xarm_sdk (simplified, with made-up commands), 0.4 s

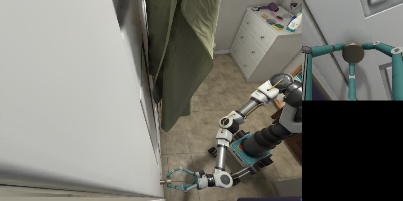R 902 -55 122, 92 -40 0, -25 -59 -77, 44, tips 0 -26 198, 24 16 199, -26 13 199. Base. Camera 949 4 998, -18 -56 -81, -90 42 -9
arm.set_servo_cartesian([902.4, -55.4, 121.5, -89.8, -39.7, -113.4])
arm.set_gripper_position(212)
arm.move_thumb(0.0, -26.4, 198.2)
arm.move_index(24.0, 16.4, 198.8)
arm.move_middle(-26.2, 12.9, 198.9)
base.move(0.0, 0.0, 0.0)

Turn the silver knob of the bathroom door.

arm.set_servo_cartesian([849.4, -39.2, 120.8, -89.8, -40.9, -109.2])
arm.set_gripper_position(141)
arm.move_thumb(0.0, 2.5, 188.3)
arm.move_index(-8.7, -11.6, 183.8)
arm.move_middle(15.7, -0.9, 182.9)
base.move(0.0, 0.1, 0.0)
